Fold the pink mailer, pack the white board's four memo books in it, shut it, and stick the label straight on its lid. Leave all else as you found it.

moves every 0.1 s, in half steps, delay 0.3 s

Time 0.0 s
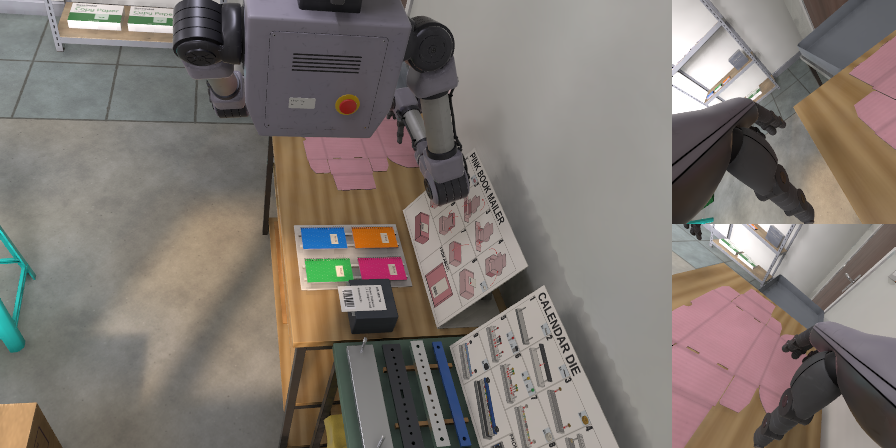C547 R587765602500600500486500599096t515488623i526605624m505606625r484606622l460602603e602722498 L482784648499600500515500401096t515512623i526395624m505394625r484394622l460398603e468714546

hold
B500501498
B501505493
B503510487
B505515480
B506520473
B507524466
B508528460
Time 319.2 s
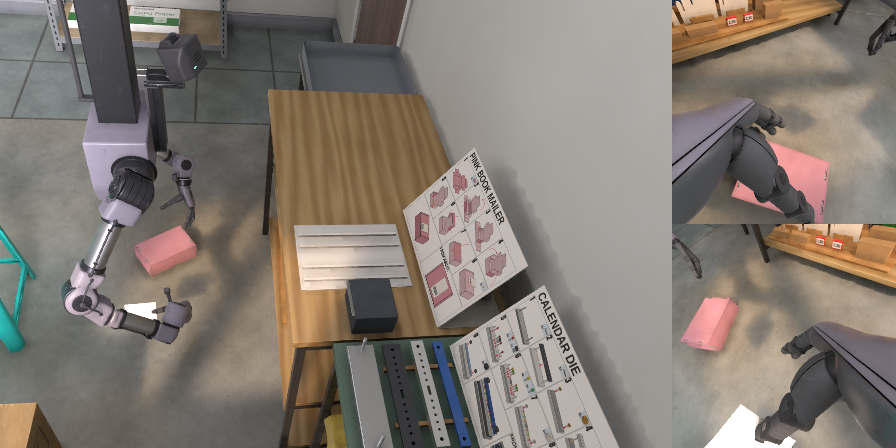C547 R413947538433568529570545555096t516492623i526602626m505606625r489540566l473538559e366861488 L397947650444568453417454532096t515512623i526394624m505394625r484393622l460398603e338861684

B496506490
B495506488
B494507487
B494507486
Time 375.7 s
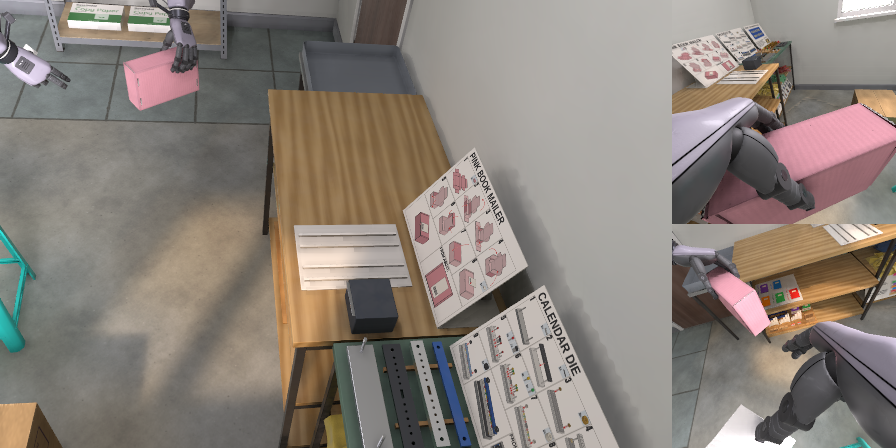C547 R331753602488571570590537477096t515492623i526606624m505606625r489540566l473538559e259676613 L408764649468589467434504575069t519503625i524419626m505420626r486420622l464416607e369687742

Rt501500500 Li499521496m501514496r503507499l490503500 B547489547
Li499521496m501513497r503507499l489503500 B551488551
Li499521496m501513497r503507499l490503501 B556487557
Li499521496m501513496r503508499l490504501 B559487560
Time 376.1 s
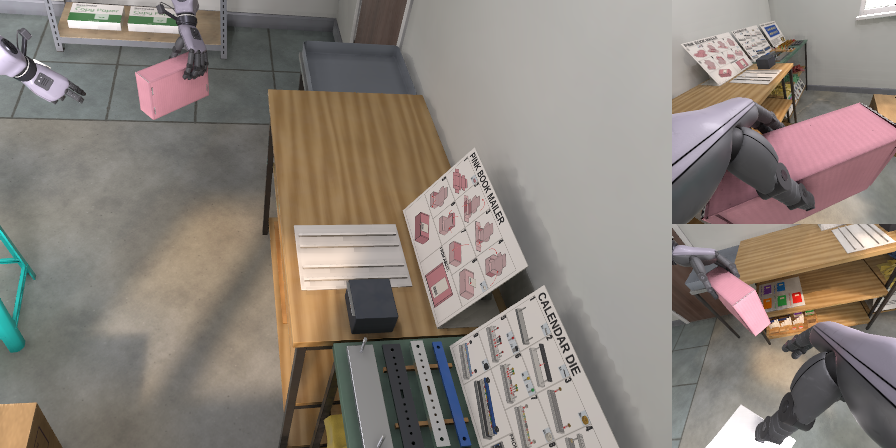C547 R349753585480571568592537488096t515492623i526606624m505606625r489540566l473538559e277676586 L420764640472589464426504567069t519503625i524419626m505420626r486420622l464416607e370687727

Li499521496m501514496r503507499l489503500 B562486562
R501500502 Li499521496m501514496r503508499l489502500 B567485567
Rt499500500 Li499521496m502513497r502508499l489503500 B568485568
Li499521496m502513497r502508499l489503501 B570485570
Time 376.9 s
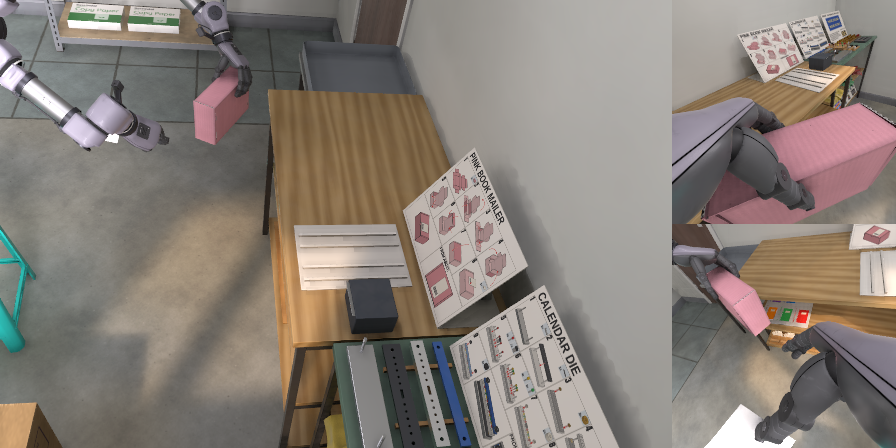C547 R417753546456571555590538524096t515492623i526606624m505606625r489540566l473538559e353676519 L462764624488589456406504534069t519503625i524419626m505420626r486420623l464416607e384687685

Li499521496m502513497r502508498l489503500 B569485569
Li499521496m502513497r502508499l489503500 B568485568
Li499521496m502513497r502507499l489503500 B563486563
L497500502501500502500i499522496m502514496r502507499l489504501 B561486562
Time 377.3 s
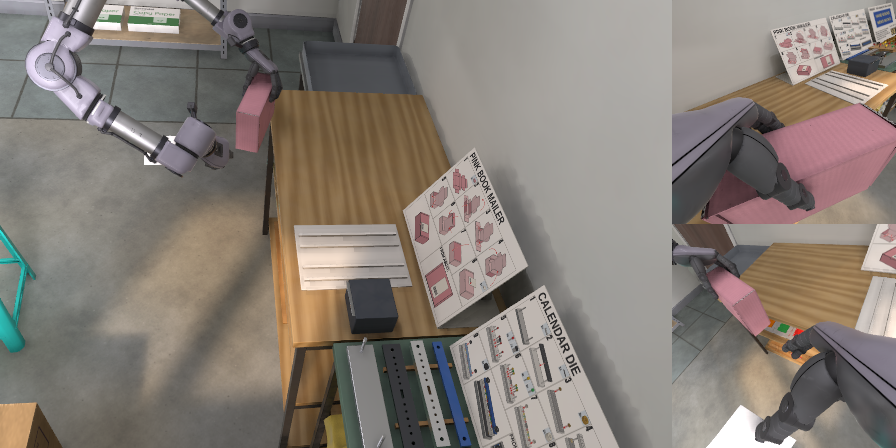C547 R455753537446571546584538540096t515492623i526606624m505606625r489540566l473538559e390676501 L484764622496589454401504516069t519503625i524419626m505420626r486420623l464416607e394687670

Li499521496m502513496r502508499l489504501 B557487557
Li499521496m502513496r502508499l489503501 B553488553
Rt501500500 Li499522496m502513497r502508499l489502500 B549489549
Lt500471502i499522496m502513497r502508499l489502500 B544489545
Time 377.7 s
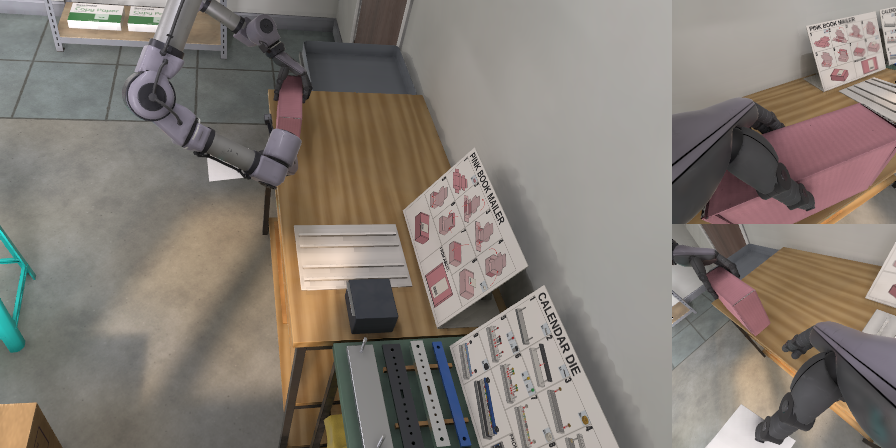C547 R501753536438571533573538557096t515492623i526606624m505606625r489540566l473538559e450676486 L511764625506589455400504494069t519503625i524419626m505420626r486420622l464417607e414687651

Li499522496m502513497r502508499l489502500 B539490540
Li499521496m502513497r502508499l489503500 B533492533
Li499521496m502513496r502508498l489503500 B526493526
L496500501i499522496m502514496r502508498l489503500 B521494521
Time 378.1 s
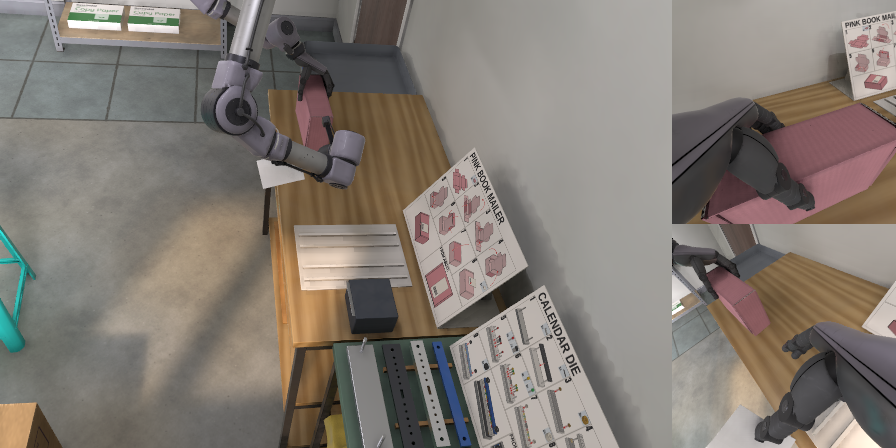C547 R530753540433571523564538567096t516492623i526606624m505606625r489540566l473538559e486676484 L527764631512589457402503479069t519503625i524419626m505420626r486420623l464417607e427687642

Rt499500500 Li499522496m502514496r502508499l489504501 B515496515
Li499522496m502513497r502507499l489504501 B508498509
Li499522496m502513497r502508499l489503501
Li499522496m502514496r502508499l489502500
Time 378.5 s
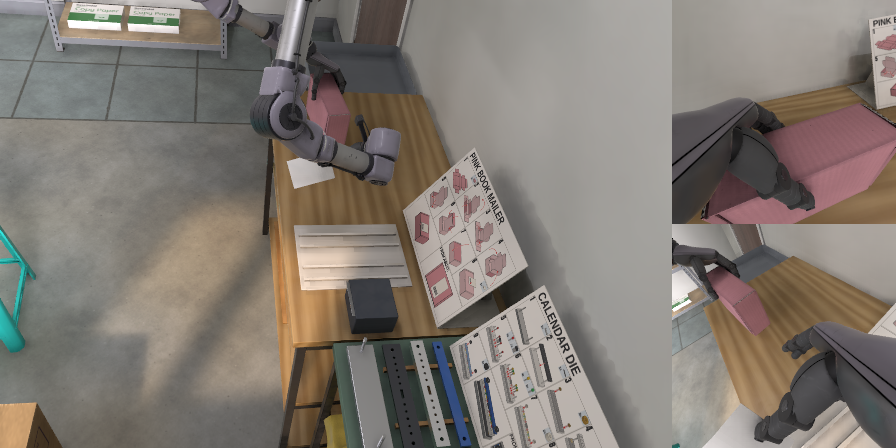C547 R544753544432571519559538572096t516492623i526606624m505606625r489540566l473538559e501676484 L535764634515589457404503473069t519503625i524419626m505420626r486420622l464417607e433687639

Li499522496m502514496r502508499l489502500
Li499522496m502513496r502508499l489502500
Li499522496m502513496r502508498l489503500
Li499522496m502513497r502508498l489503500
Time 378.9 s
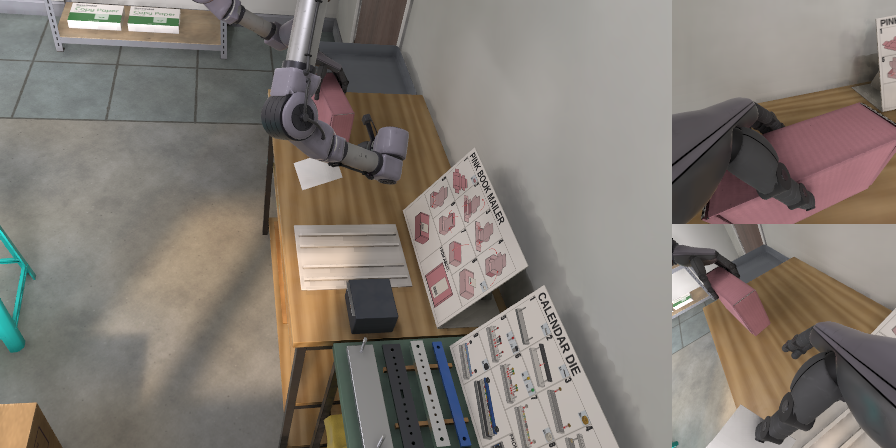C547 R547753545432571518558538573096t515492623i526606624m505606625r489540566l473538559e504676485 L536764635516589458404503471069t520503625i524419626m505420626r486420623l464417607e434687638

Li499522496m502513497r502508499l489503500
Li499522496m502513497r502507499l489503501
Rt501500500 Li499522496m502514496r502508499l489503501
Li499522496m502514496r502508499l489503500
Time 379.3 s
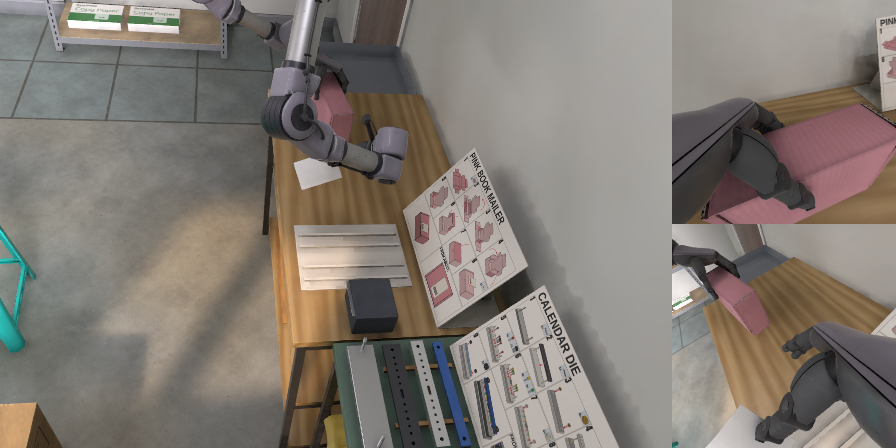C547 R547753545432571518558537572096t515492623i526606624m505606625r489540566l473538559e504676485 L536764635516589458404503471069t520503625i524419626m505420626r486420622l464417607e435687638

Li499522496m502513496r502508499l489502500
Li499522496m502513496r502508499l489503500
Li499522496m502513497r502508498l489503501
Li499522496m502513497r502508498l489503500
Rt499500500 Li499522496m502513497r502508499l489503500
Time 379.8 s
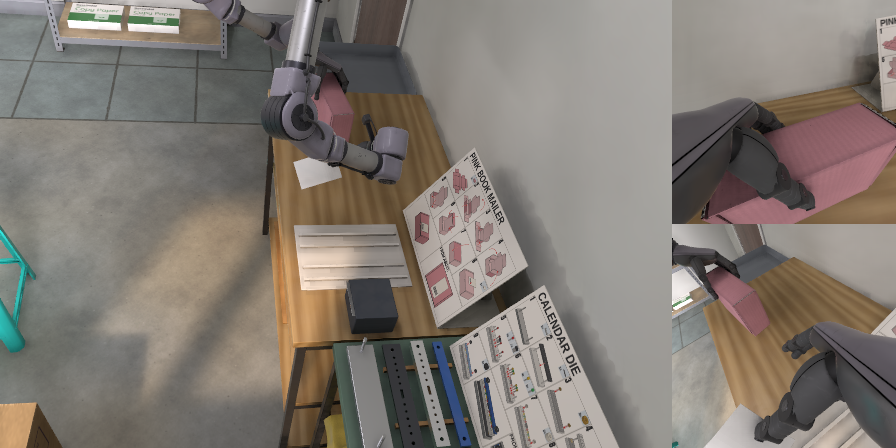C547 R547753545432571518558537573096t516492623i526606624m505606625r489540566l473538559e504676485 L536764635516589458404503471069t520503625i524419626m505420626r486420623l464417607e435687638

L500500500i499522496m502514496r502507499l489503500
L500510500i499522496m502514496r502508499l489503501
L500520500i499522496m502514496r502508499l489503501
L500528500i499522496m502514496r502508499l489503500
L500534500i499522496m502513496r502508499l489502500
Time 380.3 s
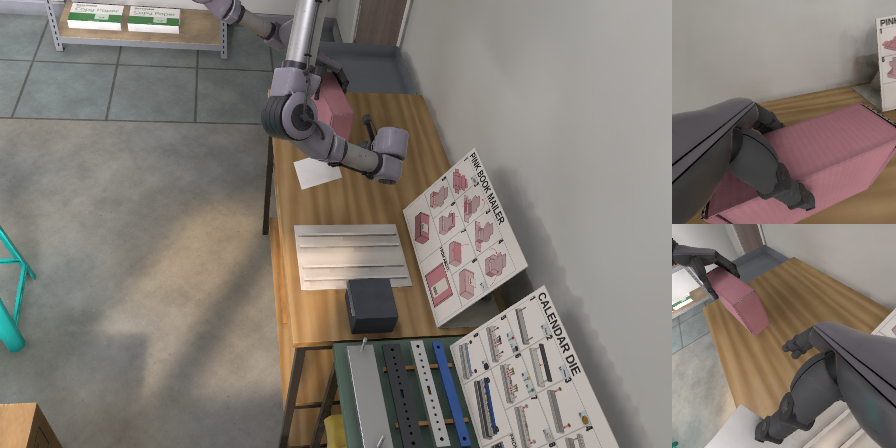C547 R547753545432571518558537573096t516492623i526606624m505606625r489540566l473538559e504676485 L536764635516589458404503471069t520503625i524419626m505420626r486420622l464418607e435687638

L500534500i499522496m502514496r502508498l489503500
L500528500i499522496m502514496r502508498l489503500
L500524500i499522496m502513497r502508498l489503500
Rt501500500 L498520501i499522496m502513496r502508499l489503501
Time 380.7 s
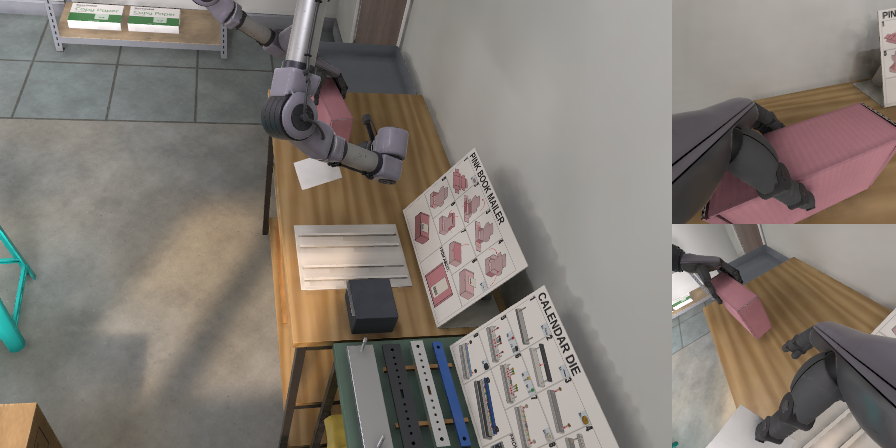C547 R547753545432571518558537572096t515492623i526606624m505606625r489540566l473538559e504676485 L536771635516589458404503471069t520503625i524419626m505420626r486420623l464418607e438689637

L498516501i499522496m502514496r502507499l489503501
L500512500i499522496m502514496r502508499l489503500
L500508500i499522496m502513497r502508499l489502500
L500506500i499522496m502514496r502508499l489502500
